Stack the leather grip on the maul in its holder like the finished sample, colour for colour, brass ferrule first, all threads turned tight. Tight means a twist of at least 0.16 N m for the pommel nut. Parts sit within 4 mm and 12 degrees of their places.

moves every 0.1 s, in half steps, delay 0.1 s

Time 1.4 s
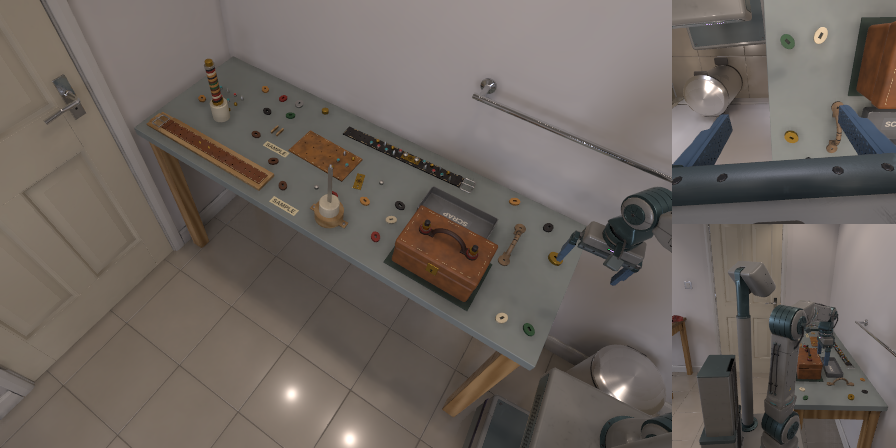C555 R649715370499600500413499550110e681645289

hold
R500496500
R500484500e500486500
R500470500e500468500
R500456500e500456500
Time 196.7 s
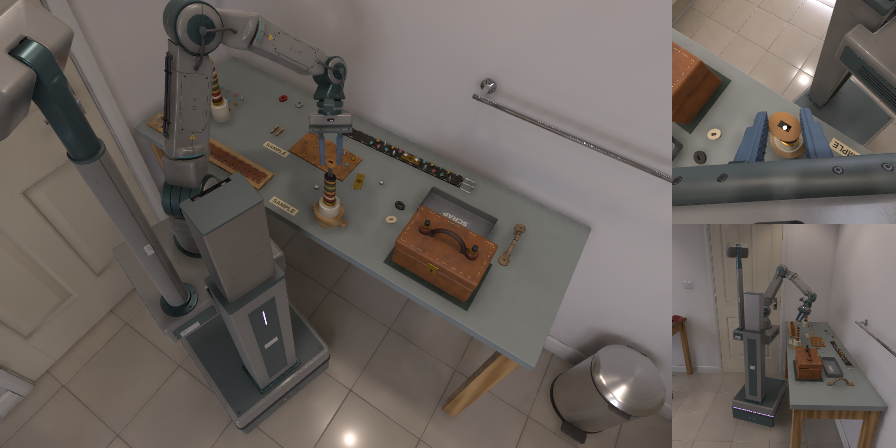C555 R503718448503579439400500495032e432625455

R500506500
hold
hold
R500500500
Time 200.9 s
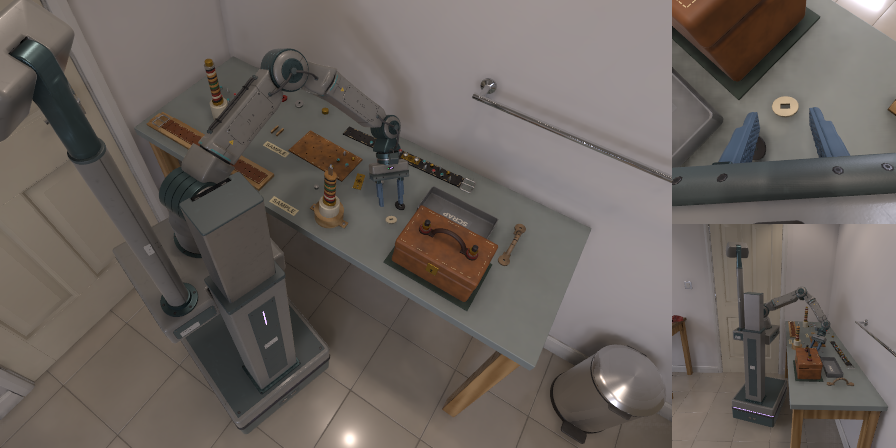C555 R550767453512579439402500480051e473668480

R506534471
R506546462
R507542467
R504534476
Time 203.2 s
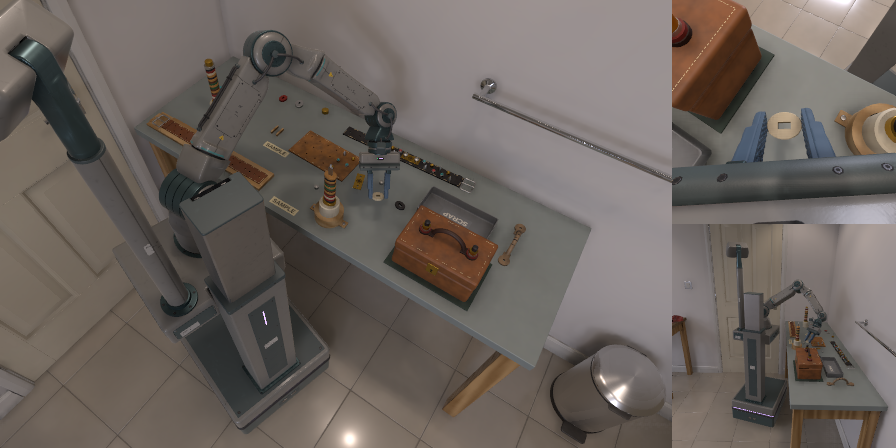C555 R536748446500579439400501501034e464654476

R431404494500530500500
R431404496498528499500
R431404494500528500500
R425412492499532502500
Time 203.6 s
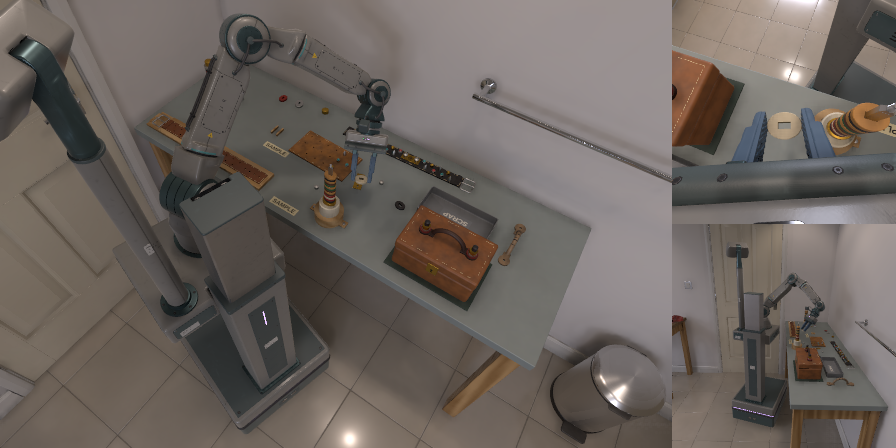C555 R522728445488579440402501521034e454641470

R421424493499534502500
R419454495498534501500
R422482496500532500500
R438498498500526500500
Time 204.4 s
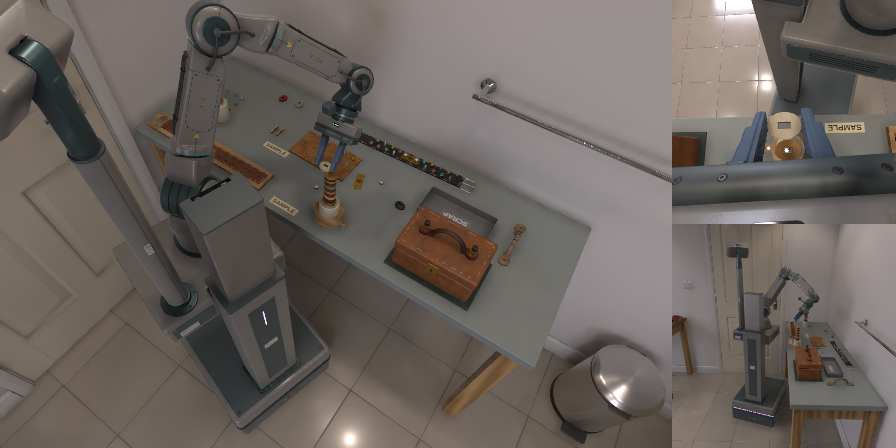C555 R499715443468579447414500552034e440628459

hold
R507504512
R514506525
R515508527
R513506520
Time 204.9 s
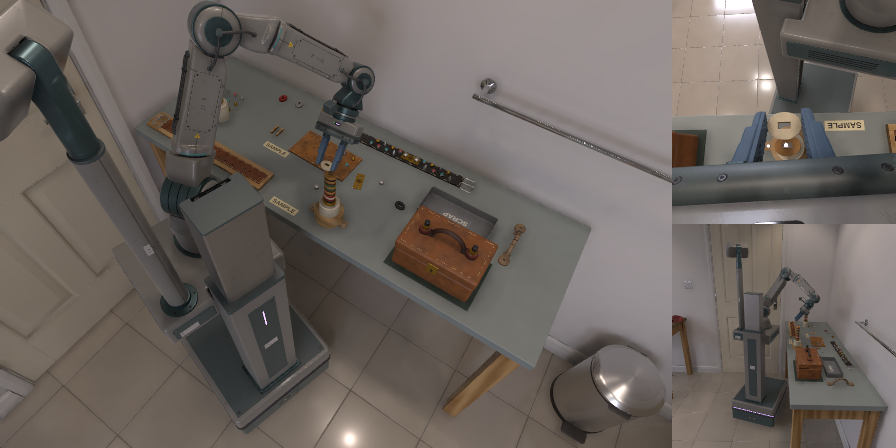C555 R500716446468579447414500552034e441630461

R507504512
R504502507
R503506505
R502510501
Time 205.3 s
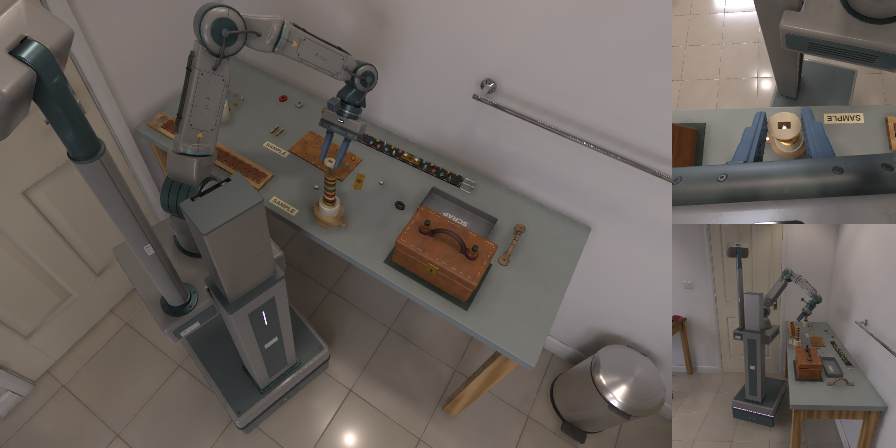C555 R502717449468579447414500552034e443632463

R500512500
R500510500
R500506500
hold
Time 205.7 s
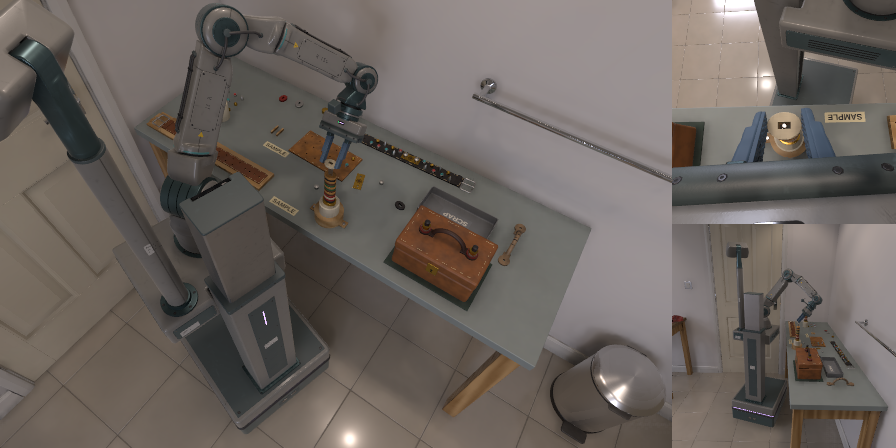C555 R502719449468579447414500552034e444632464

hold
hold
R498508499
R498518499
R500530500
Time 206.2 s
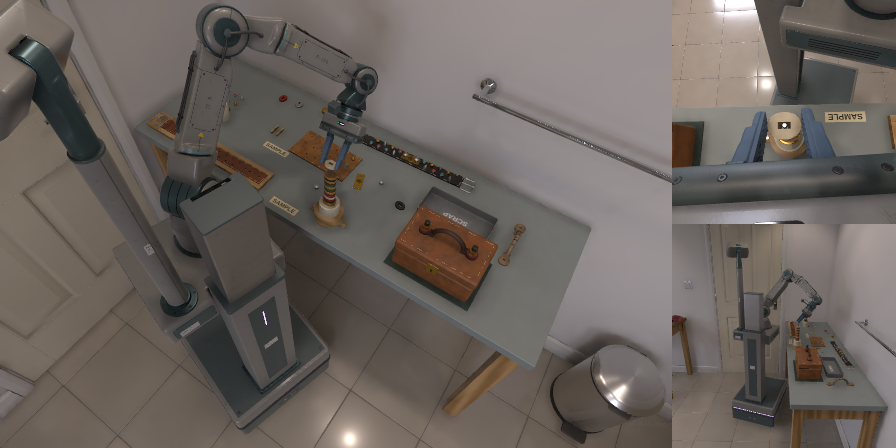C555 R502720449468579447414500552034e444633464

R502536501
R500534500
R500524500501500498500
hold
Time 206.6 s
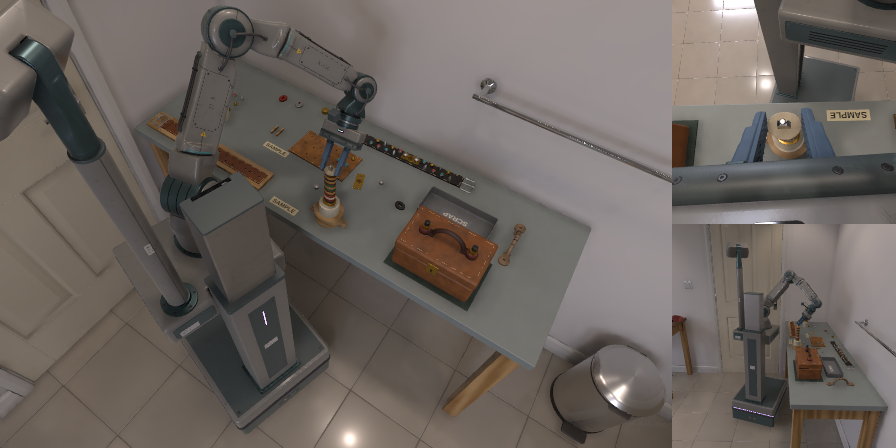C555 R502726449468579447414499552034e446635467

R500504500500500500516
Re498504508
hold
hold
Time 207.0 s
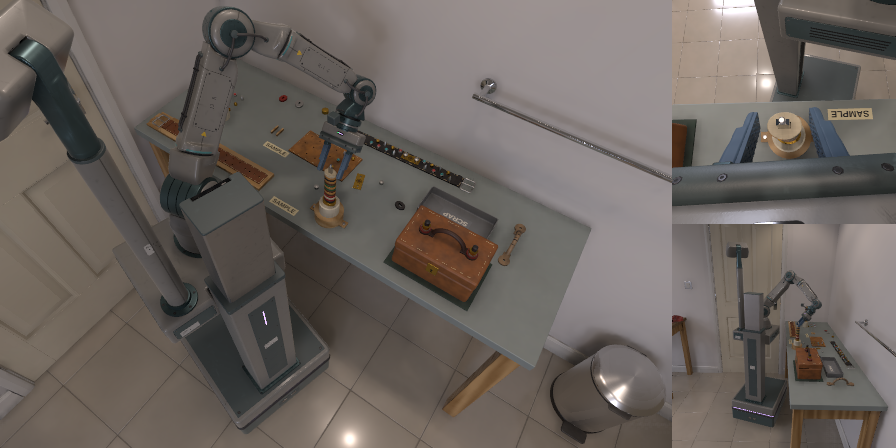C555 R502728449468579447414500552050e446636468

R502496501
R509478513
R514460531500502500500
R512456555500508500500
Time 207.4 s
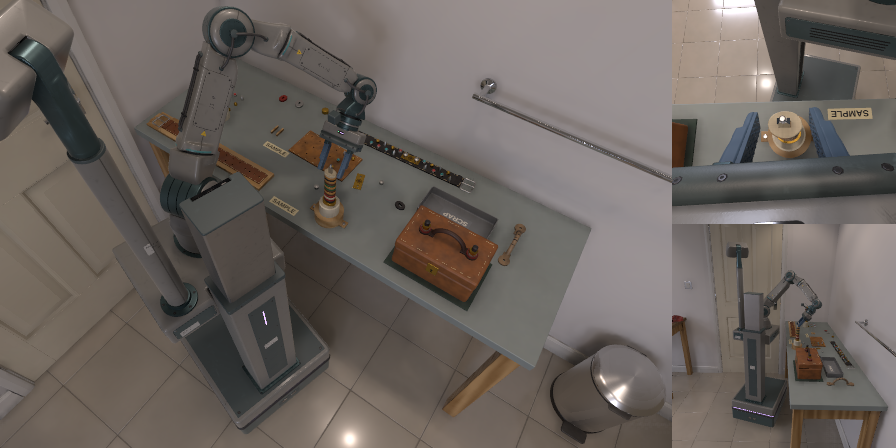C555 R503726450468579447414500552050e446636468

R502468575500514500500
R486496591500524500500
R470524602501532498500
R461540605500536500500
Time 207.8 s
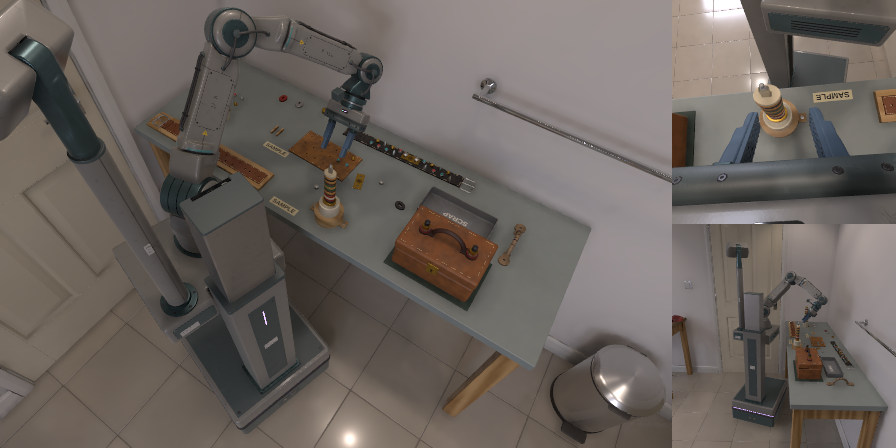C555 R503720464463579451420500560050e446639472

R461544607500538500500
R461544605500538500500
R461542605501538498500
R461542607502536499500e496544538
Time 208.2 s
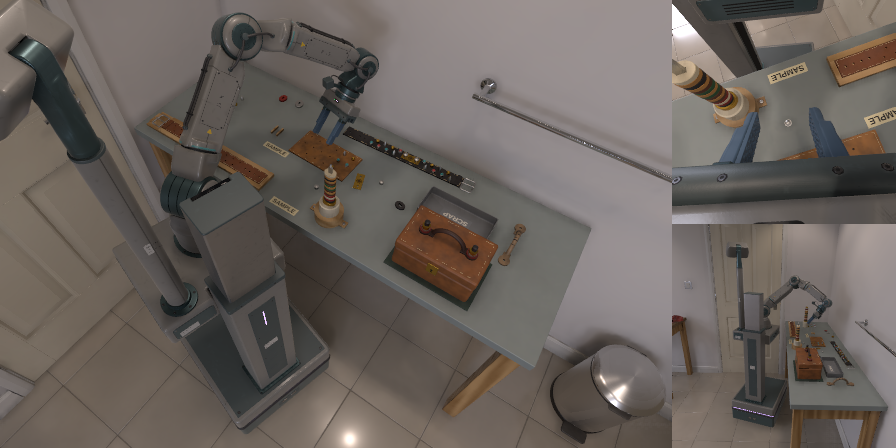C555 R496728486452579462438500578050e447647480

R462542608502536499500
R462544608500538500500
R463542606500538500500
R462542608502538499500
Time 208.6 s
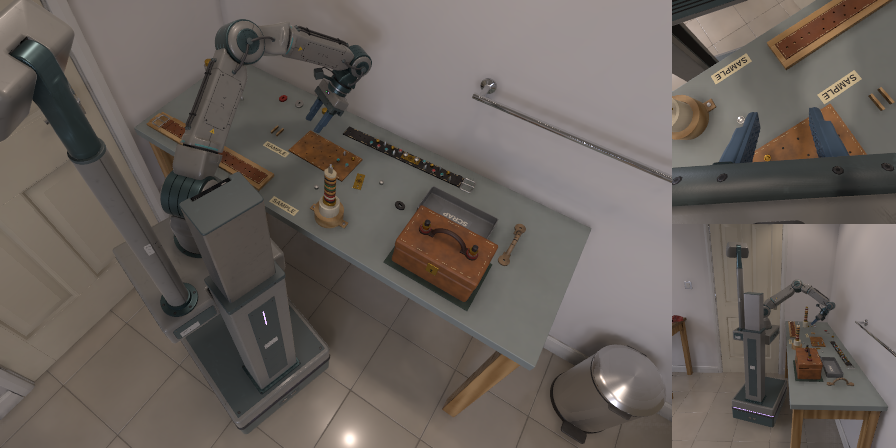C555 R488737508444579475460501592050e447656488

R462542608502538499500
R464544608502538499500
R464544608502538499500
R464542608502538499500
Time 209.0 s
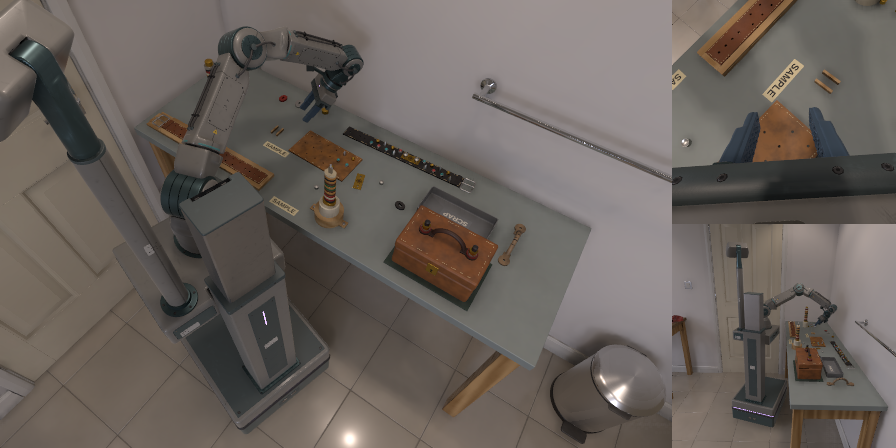C555 R480745530439579490485501599050e447664493

R464542608502538499500e489542526
R466544609502538499500
R466544609501538498500
R466542609501538498500
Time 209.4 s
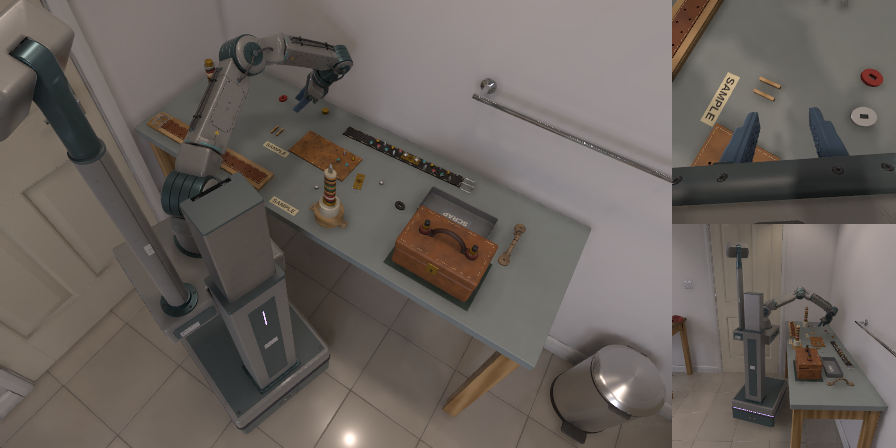C555 R473754552439579507511500599050e445673498

R469542608502538499500
R470540604502536499500
R473536592502532499500
R481526569502524499500
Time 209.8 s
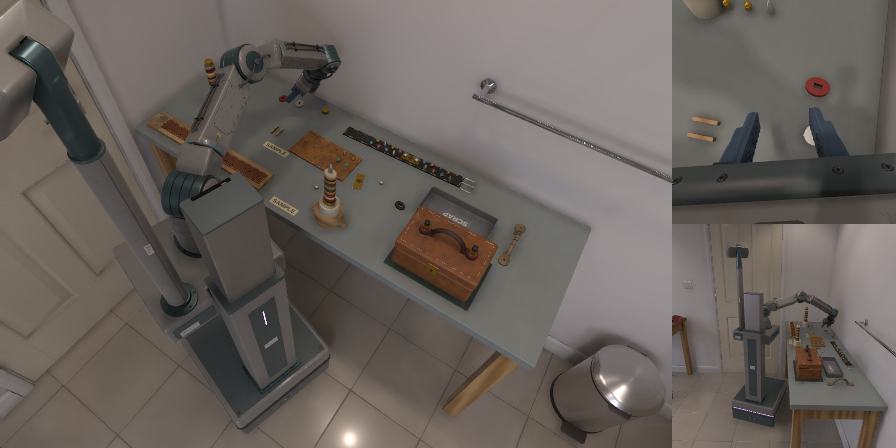C555 R466762574442579522536501593050e443683502

R489518547502518499500
R496508524
hold
hold
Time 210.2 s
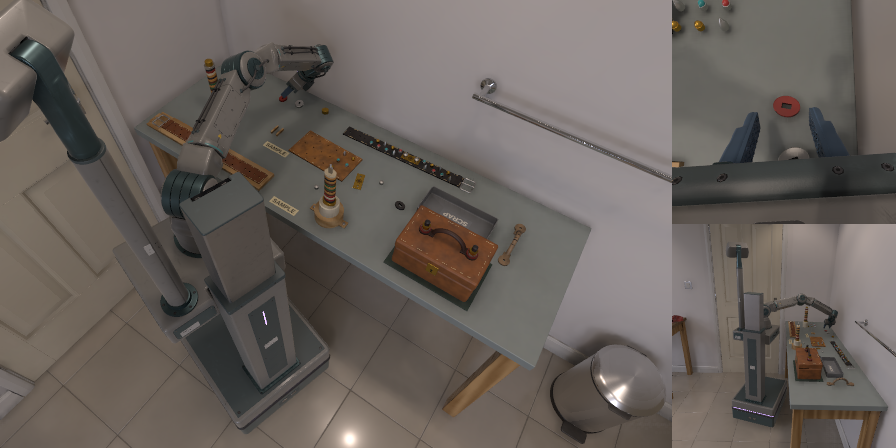C555 R463766585446579529548500588050e442688504

hold
hold
R488518507
R475536516e485530510
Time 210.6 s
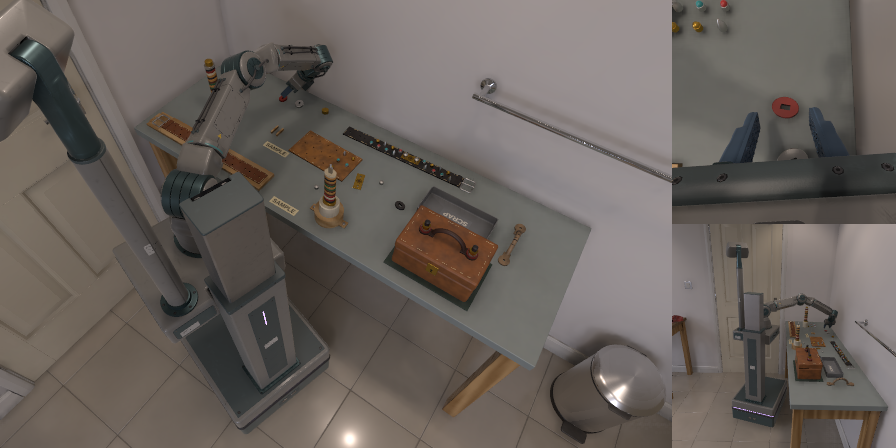C555 R463766585446579530548500588050e442688504

R468548518
R471544517
R481536509
R490526506
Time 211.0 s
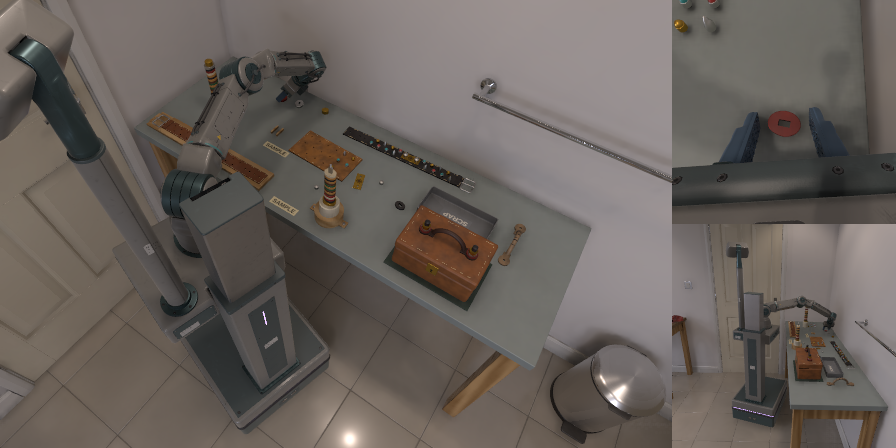C555 R457775589446579529548500588050e440694506

R498514501
R498508501500500500479
hold
hold
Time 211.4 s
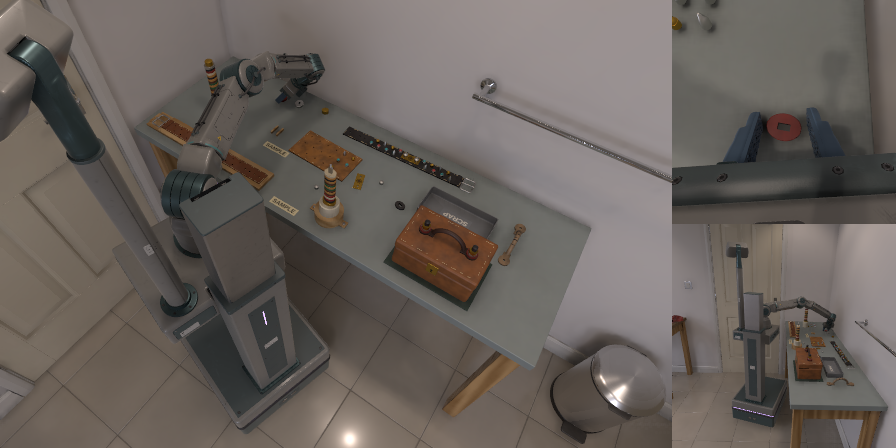C555 R457777589446579530548500588034e440696506

R498508501
hold
R498508501498500499492
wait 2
R503482497500500500490
R509458490500498500500
R518436465500490500500
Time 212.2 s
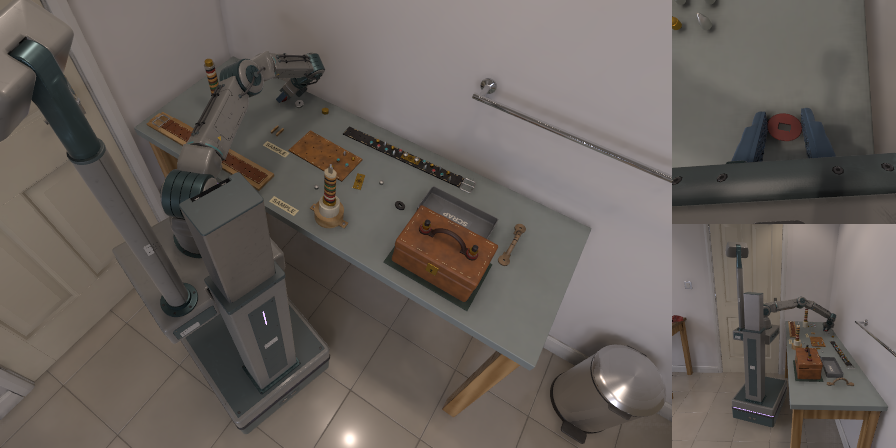C555 R457776589446579530548500588034e440695506

R526438435500480500500
R530444411498472501500
R530450398498466501500e505446483
R529452392498462501500
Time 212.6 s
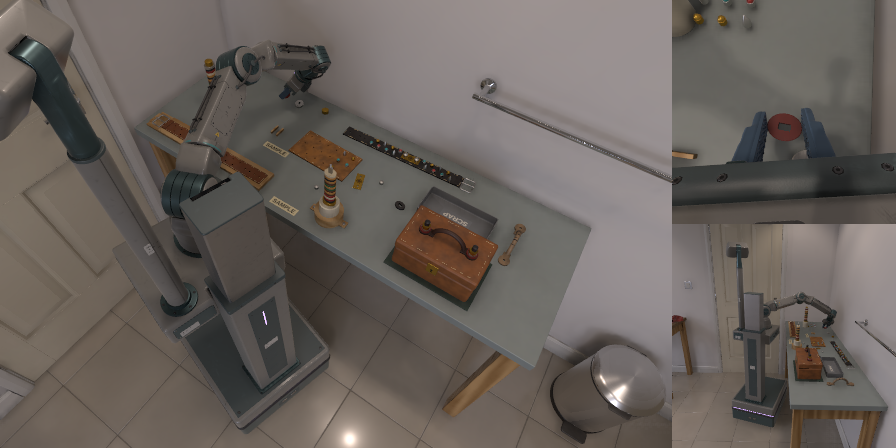C555 R461764577443579523537499593034e440683503

R528454389498462501500
R530454388498462501500
R530454388498462501500
R530452388498462499500
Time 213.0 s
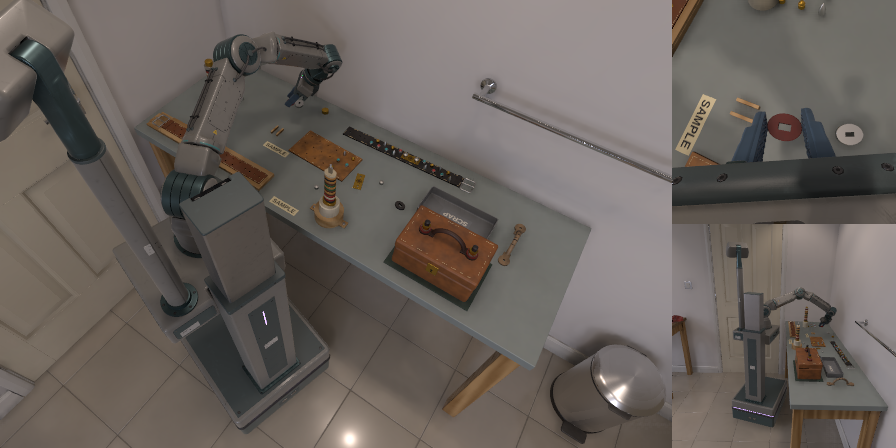C555 R467755555439579508512500599034e441672499

R530452388500462500500e498456479
R530454388499460502500e498458477
R530454390498460501500e500460475
R532454390498462501500e502456471
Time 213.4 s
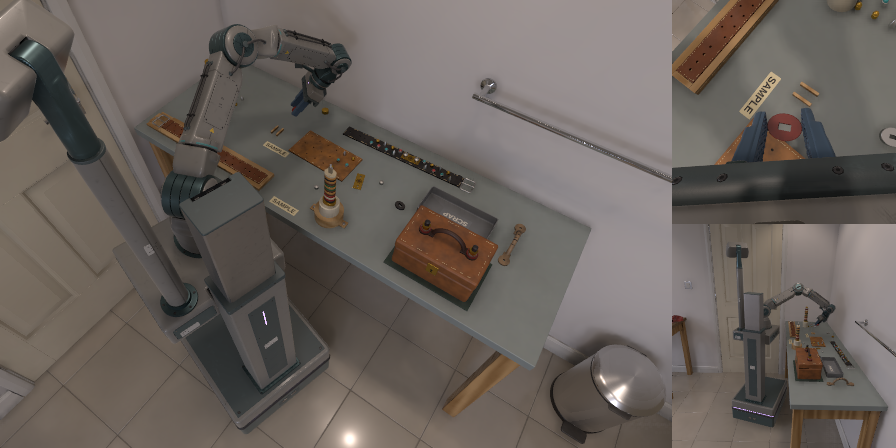C555 R473746533439579492486499599034e441662494

R532454389498462499500e500456471
R534454389498462499500e498456468
R534454389498462499500e497456466
R534454389498462501500e497456464
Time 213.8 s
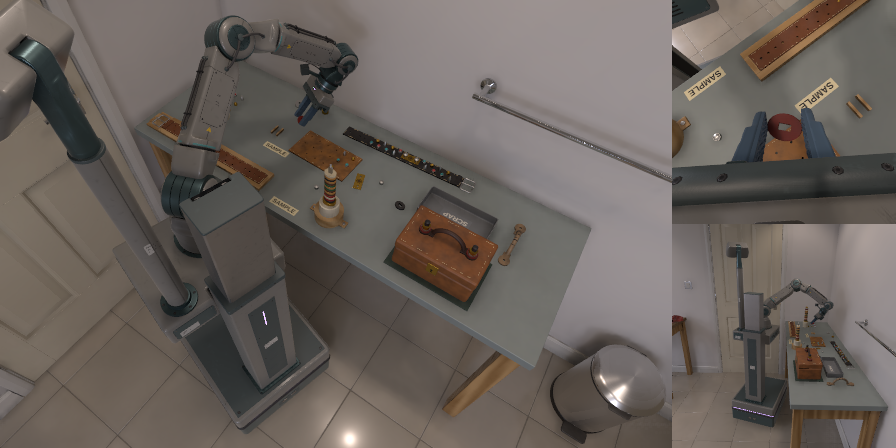C555 R479737510444579476460500592034e441653488

R534454389498462501500e496456462
R534454391498462499500e493456459
R534452391500462500500e492454454
R534452391500460500500
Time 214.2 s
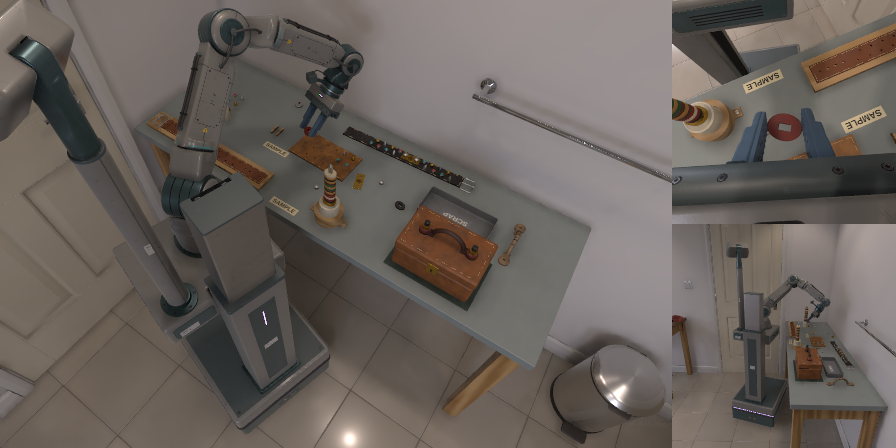C555 R486728488452579462438500578034e440644479

R536454392498460501500
R536458392498462499500
R538462390498462499500
R536472392500462500500
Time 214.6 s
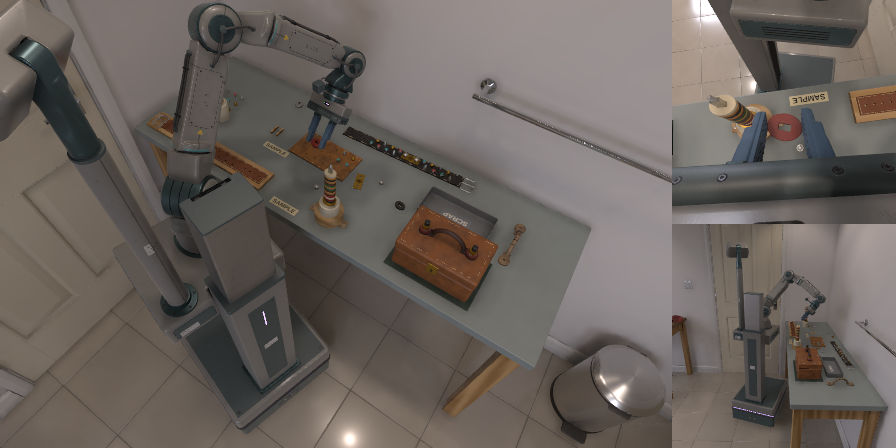C555 R493719466464579451419500559034e438634469

R533486399498464499500
R527496422498472499500
R518500447498480499500
R511500474
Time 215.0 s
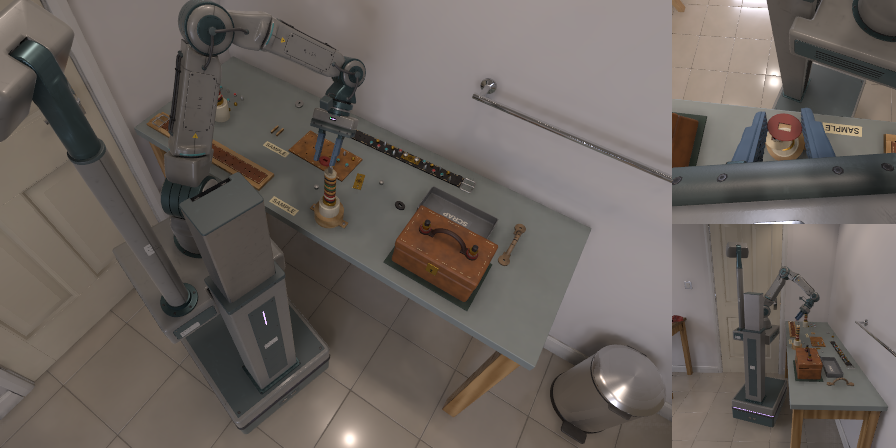C555 R499715446477579443408500538034e437628459

R505500491500496500500
hold
hold
R503504513
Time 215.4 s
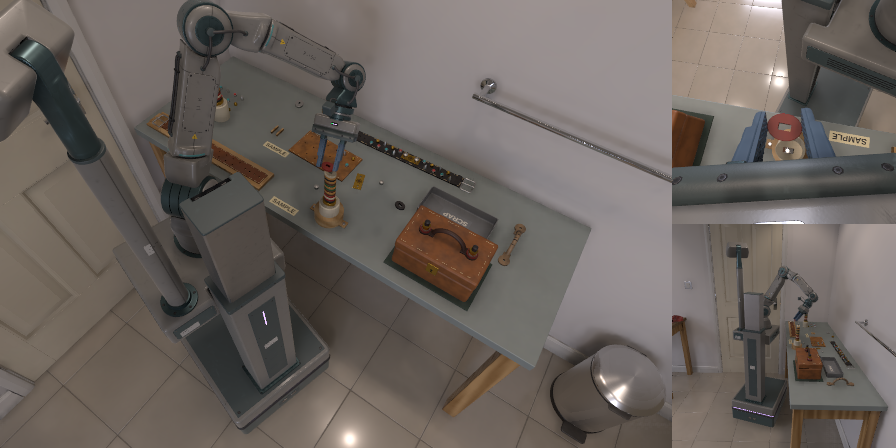C555 R500715443479579442406500534034e437627457

R508506525
R509508527
R509506521
R505504512
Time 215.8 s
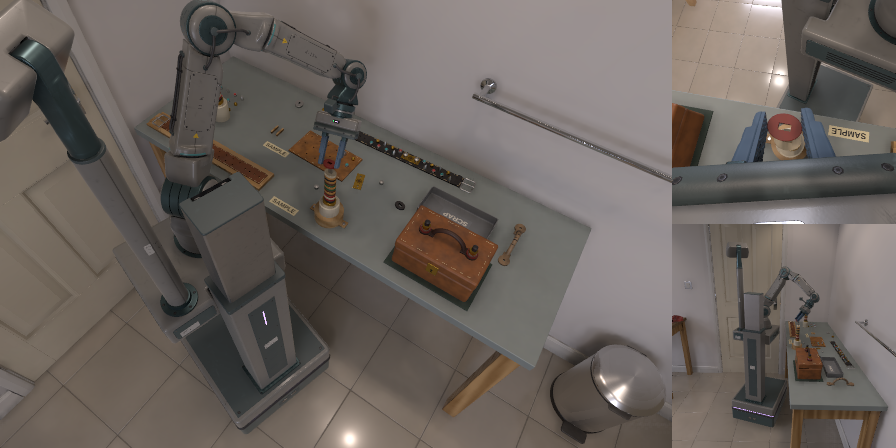C555 R502716447479579442406500534034e438628460

R502502507
R501506504
R499510502
R500512500
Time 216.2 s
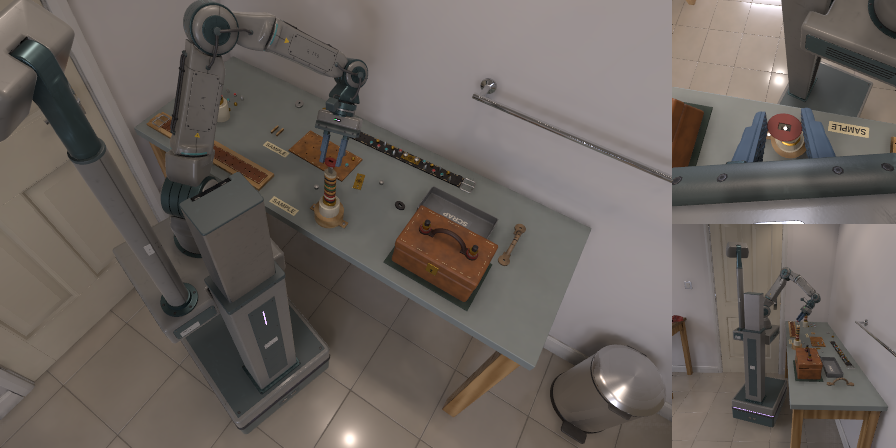C555 R502717448479579442406500534034e439630462

R500510500
R500506500
hold
hold
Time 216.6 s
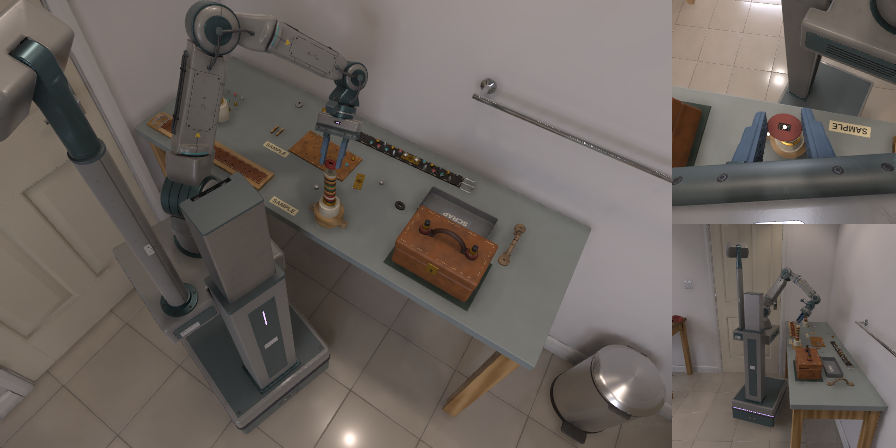C555 R502719448479579442406500534034e439630462

hold
R500508500
R500516500
R500524500
R500526500
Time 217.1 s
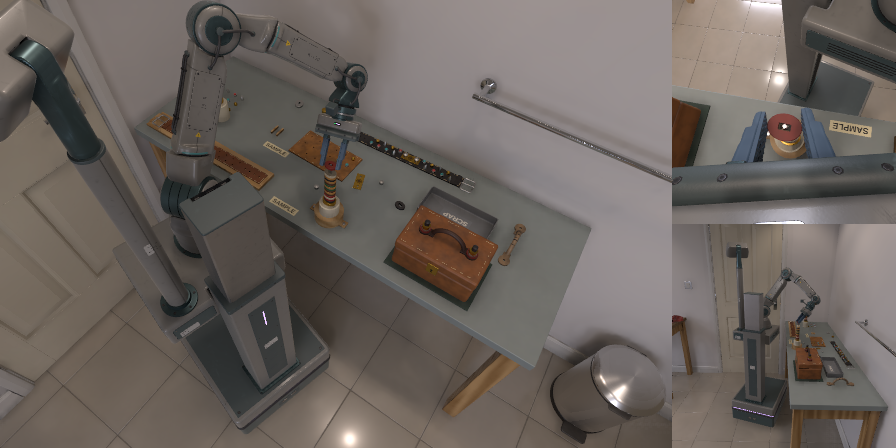C555 R502721448479579442406500534034e440631463

R500522500
R500518500
hold
R500504500500498500515
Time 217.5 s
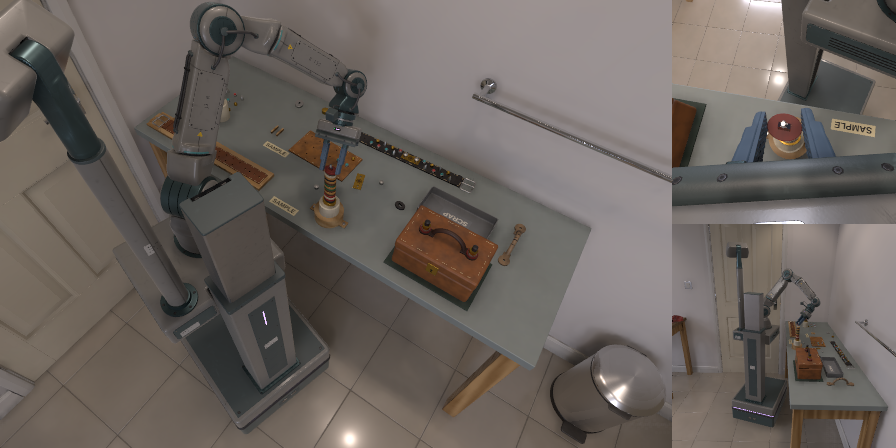C555 R502725448479579442406500534034e441633465

hold
hold
hold
R501496502
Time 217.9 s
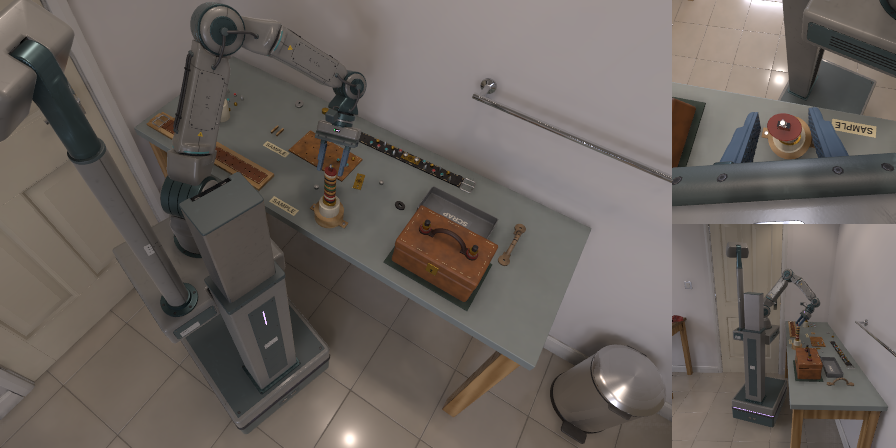C555 R502726448480579442406500533049e441633465

R505478514
R513462528500500500494
R529464539500492500500
R544484543500482500500
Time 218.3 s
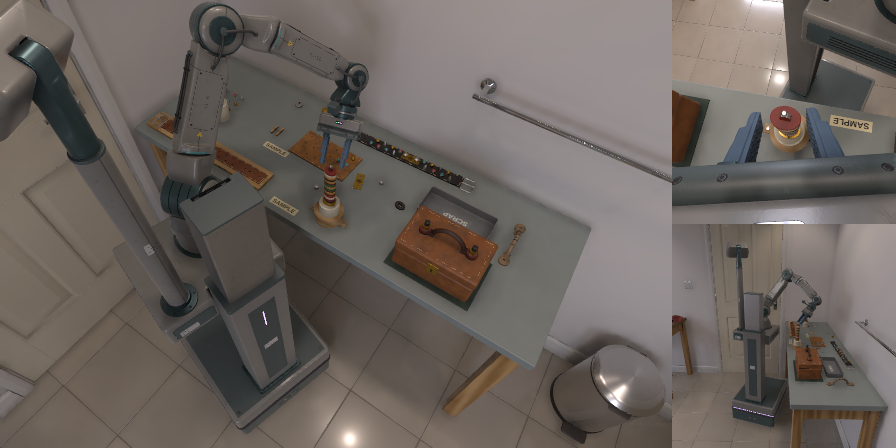C555 R504721452480579442405500533043e441632465

R556518532500472500500
R561546519500464500500
R563562511500462500500
R564564509498462499500e524538535
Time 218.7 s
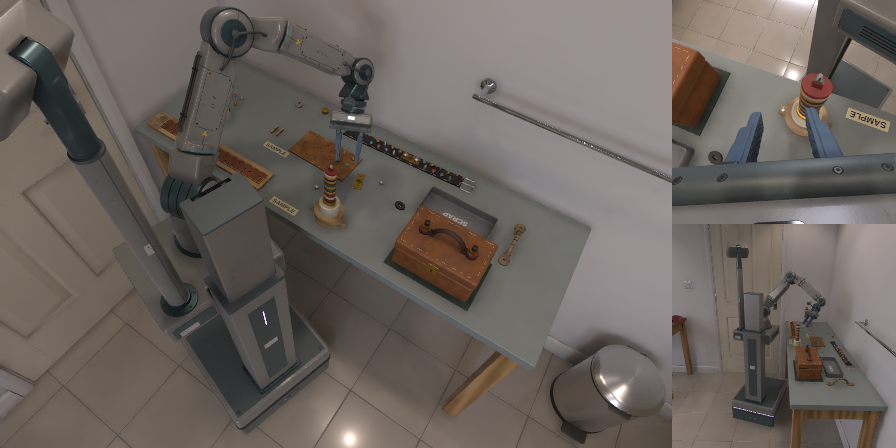C555 R516726458492579439401500512043e445637470

R563566511500460500500
R563564511500460500500
R565564511500460500500
R565564511500460500500
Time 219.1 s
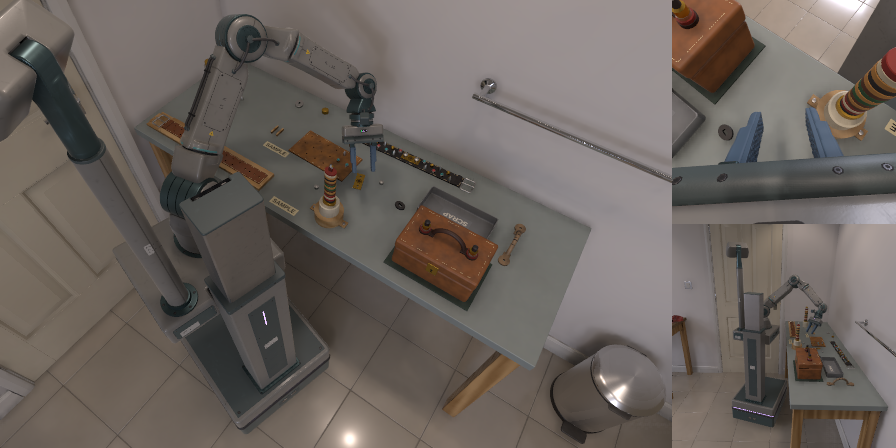C555 R529739460509579439401499485043e450645476

R563564513501460498500
R563564513501462498500
R562566515502462501500
R562564515502462501500
